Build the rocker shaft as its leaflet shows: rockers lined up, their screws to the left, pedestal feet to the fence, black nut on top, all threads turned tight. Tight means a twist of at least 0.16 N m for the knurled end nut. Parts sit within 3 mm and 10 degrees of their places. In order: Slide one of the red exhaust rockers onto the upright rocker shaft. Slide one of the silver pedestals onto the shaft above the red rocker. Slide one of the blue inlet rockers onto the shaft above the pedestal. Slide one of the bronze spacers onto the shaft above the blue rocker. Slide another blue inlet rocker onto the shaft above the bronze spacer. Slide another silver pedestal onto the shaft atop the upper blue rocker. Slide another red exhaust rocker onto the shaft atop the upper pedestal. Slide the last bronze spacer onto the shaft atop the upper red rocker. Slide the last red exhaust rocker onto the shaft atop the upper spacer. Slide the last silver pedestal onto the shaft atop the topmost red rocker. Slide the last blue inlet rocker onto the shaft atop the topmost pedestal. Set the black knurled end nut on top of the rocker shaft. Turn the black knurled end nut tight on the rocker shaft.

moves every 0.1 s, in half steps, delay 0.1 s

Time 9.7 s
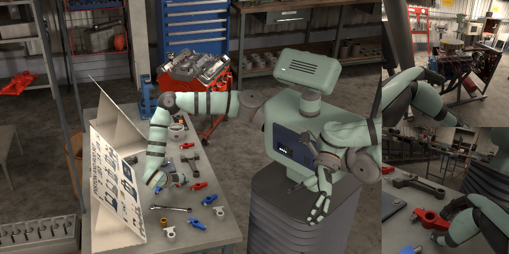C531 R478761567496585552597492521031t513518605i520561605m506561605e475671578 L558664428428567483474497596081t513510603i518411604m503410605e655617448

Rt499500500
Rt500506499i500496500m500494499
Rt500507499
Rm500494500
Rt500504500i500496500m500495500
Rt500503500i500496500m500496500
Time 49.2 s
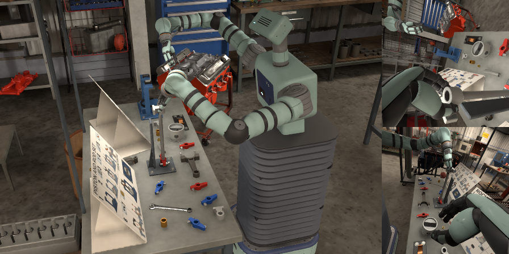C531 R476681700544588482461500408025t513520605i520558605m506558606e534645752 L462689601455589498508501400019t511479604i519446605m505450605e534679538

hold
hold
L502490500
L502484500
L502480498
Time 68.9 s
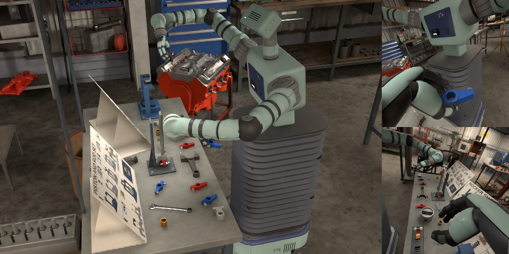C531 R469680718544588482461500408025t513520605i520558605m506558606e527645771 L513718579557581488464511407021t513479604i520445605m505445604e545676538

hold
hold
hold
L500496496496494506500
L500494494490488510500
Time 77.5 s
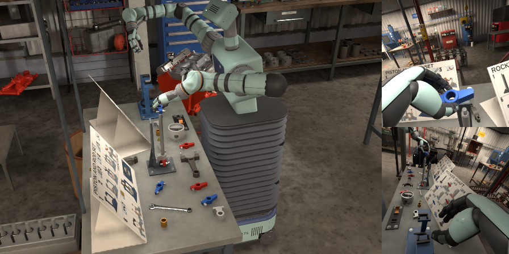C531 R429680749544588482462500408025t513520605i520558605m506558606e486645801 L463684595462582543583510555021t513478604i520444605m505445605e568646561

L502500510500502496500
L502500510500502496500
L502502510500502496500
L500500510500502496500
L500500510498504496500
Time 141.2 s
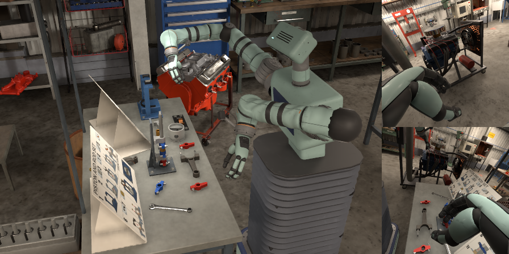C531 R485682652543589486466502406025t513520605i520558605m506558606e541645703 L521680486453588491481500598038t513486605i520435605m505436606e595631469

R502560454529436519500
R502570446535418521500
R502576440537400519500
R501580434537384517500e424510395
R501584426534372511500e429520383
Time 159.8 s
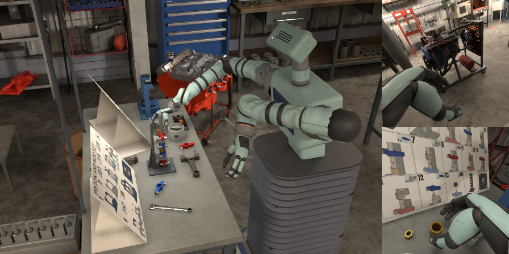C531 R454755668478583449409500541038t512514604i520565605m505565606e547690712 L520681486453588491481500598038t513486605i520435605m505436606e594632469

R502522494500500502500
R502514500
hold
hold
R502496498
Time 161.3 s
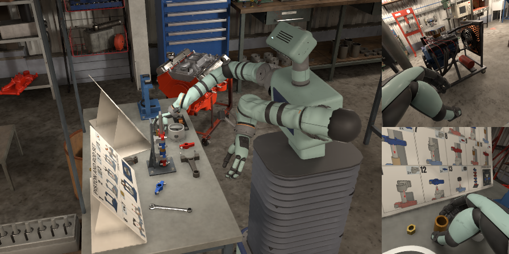C531 R453760667477583449409500541028t513519604i520560605m505559606e546696711 L521681487453588491481500598038t513486605i520435605m505436606e594632469

Rt500504500i500495500m500494500
R502496500t500504500i500495500m500494499
Rt500499500i500495500m500499499
Ri500495500
Ri500494500
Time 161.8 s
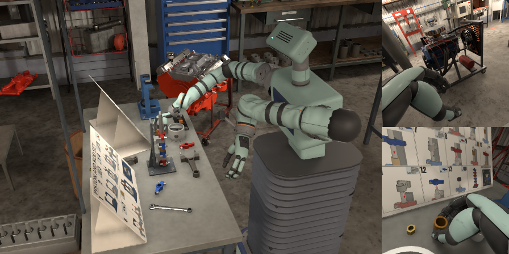C531 R453760667477583449409500541020t513520605i520553606m505554606e546695711 L521681487453588491481500598038t513486605i520435605m505436606e594632469

Rt500507499i500498499m500497499
Rt501513497i499497498m500495498
R502486500t501511498i499499499m500496499
R502464498i499497499
R504440488t501509498i499496499m500495499
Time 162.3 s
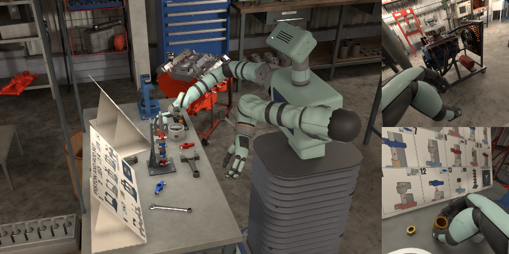C531 R453758667477583449409500541018t513522604i520553605m505553605e546695711 L520681487453588491481500598038t513486605i520435605m505436606e594632469

R509424470500502500500t501511497i499494498m500494498
R512416451500504500500
R514414441t501512497i499494498m500493497e488466498
R515418435500502500500t501514496i499493498e482472493
R515420431500504500500t502515496m499492497e478480489
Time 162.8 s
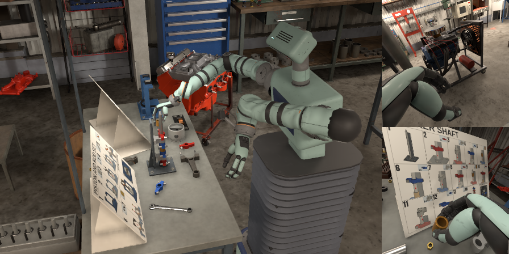C531 R455737656476583450410499543017t513523604i520552605m506553605e545685713 L521680487453588491481500598038t513486605i520435605m505436606e594632469

R515420431
R515422433500502498500
R515420431498502498500
R517420431498502500500
R517422431500504500500
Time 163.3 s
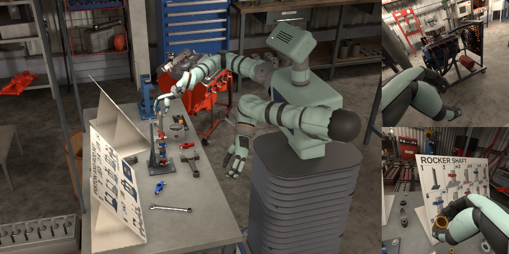C531 R459716637474583450411500546017t513523604i520552605m505552605e538681708 L521681486453588491481500598038t513486605i520435605m505436606e594632469

R515422431
R515422431500502500500
R515422433500502500500
R515424435500504500500
R516430441
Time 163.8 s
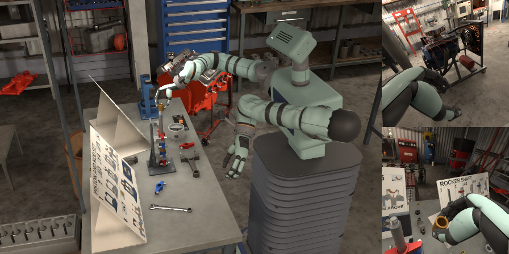C531 R463695618473583452413500549017t513523604i520552605m505552605e525676697 L520681486453588491481500598038t513486605i520435605m505436606e594632469

R512440449500502500500
R510454462
R507468476
R504486492t500514496
hold
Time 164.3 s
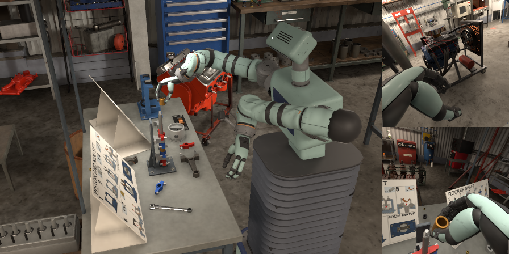C531 R465683607472583452414500550017t513523604i520552605m505552605e517669685 L521681486453588491481499598038t513486605i520435605m505436606e595632469

hold
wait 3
R502498502
hold
hold
hold
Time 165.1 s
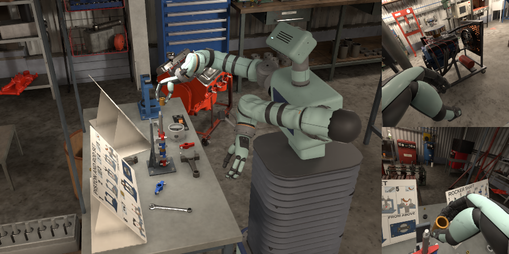C531 R465683607472583452414500550016t512523604i520552605m505552605e517669685 L521681486453588491481499598038t513486605i520435605m505436606e595632469

R502498498
R500500494502500500500
R498500490504500500500m500492496
R498500490504500500500
R498500492
R498500492502500500500
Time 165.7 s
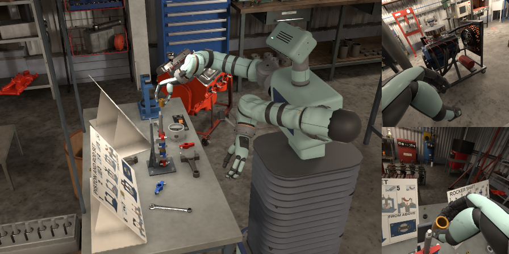C531 R464684605473585454413499550016t512523604i520552605m505552605e516669683 L521681486453588491481499598038t513486605i520435605m505436606e595632469

R498500490504500500500
R498500490504500500500
R498500492
R500500492502500500500
R500502494504500500500
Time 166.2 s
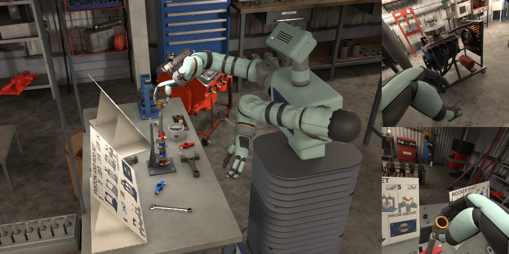C531 R463685603473586456414498550016t512523604i520552605m505552605e514669679 L521681486453588491481499598038t513486605i520435605m505436606e595632469

R500504498
R502506500
R502508502
R502508502
R502508502
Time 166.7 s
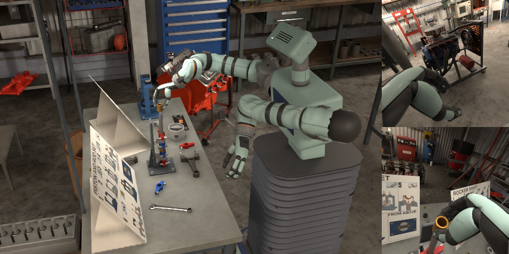C531 R462687602473587458414497550016t512523604i520552605m505552605e513670678 L521681486453588491481499598038t513486605i520435605m505436606e595632469

R502508500
R504508500
R504508502
R502508502
R502508502
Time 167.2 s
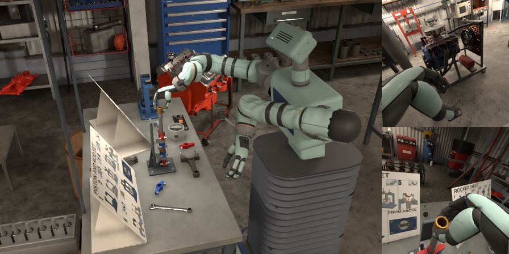C531 R463690602473587458414497550016t512523604i520552605m505552605e514672679 L521681486453588491481499598038t513486605i520435605m505436606e595632469

R502508502
R502508500
R502508500
R502504502
hold
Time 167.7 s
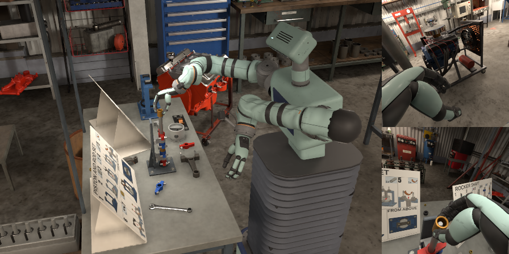C531 R462693602473587458414498550016t512523604i520552605m505552605e514674679 L521681486453588491481499598038t513486605i520435605m505436606e595632469

hold
R502512502
R502528502
R502544502
R502556502
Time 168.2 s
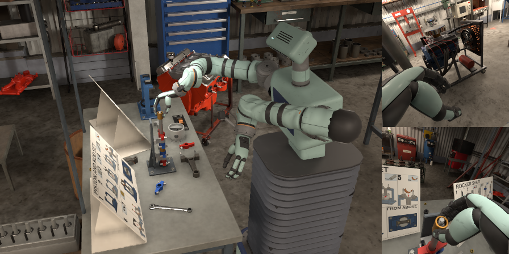C531 R462697602473587458414497550016t512523604i520552605m505552605e514676679 L521681486453588491481499598038t513486605i520435605m505436606e595632469

R504556504
R504550502
R502538502
R502526502t501511497i499494498m500494497
R504514502t500504499i499498499m500498499
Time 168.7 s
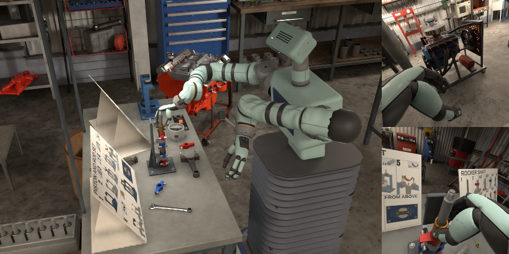C531 R462712602473587458414497550016t512523604i520552605m505552605e515684680 L521681486453588491481499598038t513486605i520435605m505436606e595632469

Rt500499500i500501500m500501500
Rt500499500i500502500m500501500
Rt500498500i500502500m500502500
Rt500498500i500502500m500502500
Rt500495500i500507500m500507500
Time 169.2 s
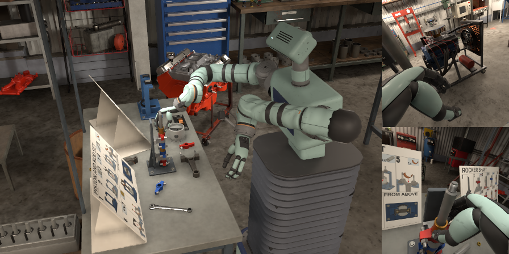C531 R463714602473587458414497550021t513520605i520554605m505554605e515685680 L521681486453588491481499598038t513486605i520435605m505436606e595632469

Rt500495500i500508500m500507500
Rt500497500i500506500
Rm500503500
hold
hold
hold
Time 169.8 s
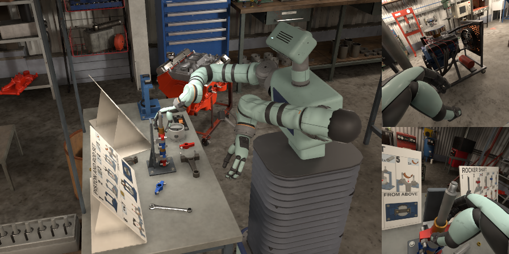C531 R463714602473587458414498550033t512516604i520562605m505562605e515685680 L521681486453588491481499598038t513486605i520435605m505436606e595632469

R502480504t500502500i500499500
R506464508m501499500
R513450516
R517444525
R519446527
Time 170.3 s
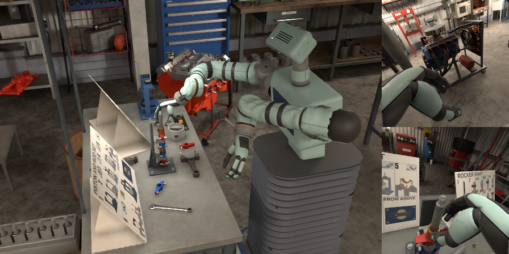C531 R464706604473587458414497550031t513518604i520561605m506561605e515682682 L521681486453588491481499598038t513486605i520435605m505436606e595632469

R517450523
R513460518
R509470514
R506484508
R502492504
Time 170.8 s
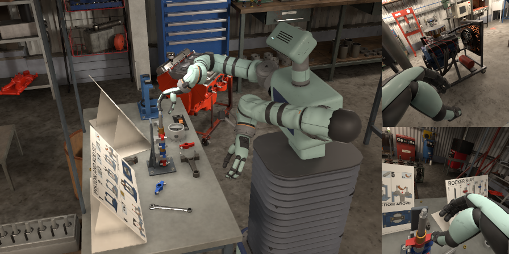C531 R467696609473587458414497550030t513518604i520561605m506561605e518674687 L521681486453588491481499598038t513486605i520435605m505436606e595632469

hold
hold
hold
R500500502
R496504504500496504500e504502506
R488510508500490508500e511504516
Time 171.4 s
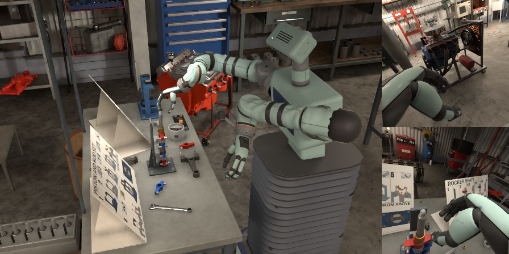C531 R467696610473587458413497550030t513518604i520561605m506561605e518674687 L521681486453588491481499598038t513486605i520435605m505436606e595632469

R480516513503486514500e515508521
R475520517507480520500e519510527
R473524521513472525500e523512531
R475528525519464533500e530512537
R481532527526454539500e536510541
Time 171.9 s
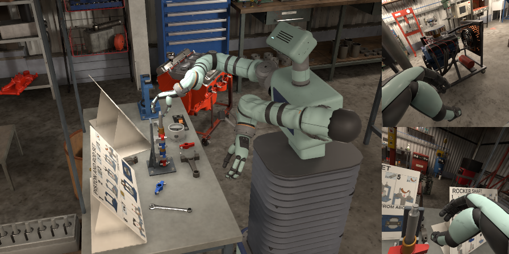C531 R460702614466584459407478530030t513518604i520561605m506561605e523675694 L521681486453588491481499598038t513486605i520435605m505436606e595632469

R493536526534446543500e542506544
R509542528544438544500
R527552527554430546500
R547566528558424544500
R567576531560422540500
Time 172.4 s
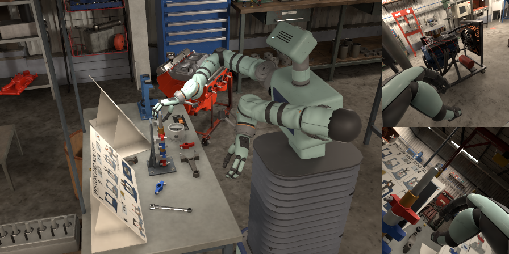C531 R461715622452583470427444461030t513518604i520561605m506561605e534676706 L521681486453588491481499598038t513486605i520435605m505436606e595632469

R582586537559420534500
R592588544559420528500
R600586550553424522500
R598578552545430514500
R590566552538438506500
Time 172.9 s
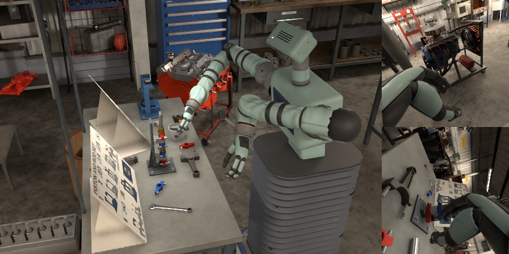C531 R485739633447582477494470405030t513518604i520561605m506561605e547673714 L521681486453588491481499598038t513486605i520435605m505436606e594632469

R576552549530450501500
R556536538522464499500
R535518523514478499500
R516504509
hold
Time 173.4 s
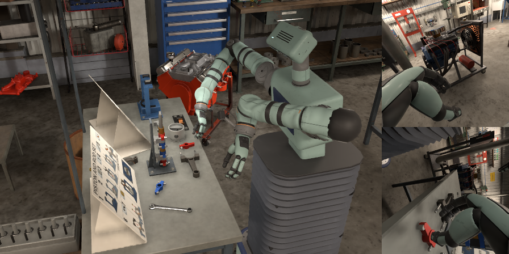C531 R500750643453586478529491405030t513518604i520561605m506561605e552669716 L521681487453588491481500598038t513486605i520435605m505436606e594632469

R502498500
hold
hold
R496502496
R488508492500498500500
R478516491500496500500
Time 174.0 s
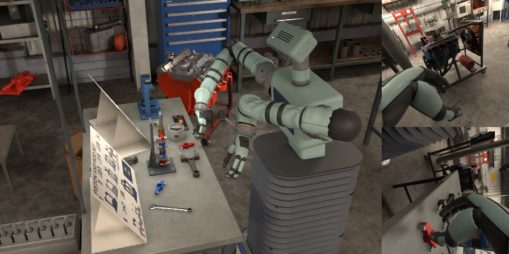C531 R499751643454586478530491405030t513518604i520561605m506561605e551669716 L521680487453588491481500598038t513486605i520435605m505436606e594632469

R473524487
R480528489500498500500
R490530494
R498526498
R502520500
